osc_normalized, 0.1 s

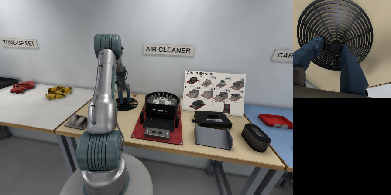R 627 -141 23, 0 1 -100, -37 93 1, 52. Base. Camera -322 -41 536, 85 -27 -45, -29 -96 2

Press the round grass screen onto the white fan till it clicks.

[0.006, -0.010, -0.008, 0.000, 0.000, 0.000, -0.16, 0.000, 0.000, 0.000]
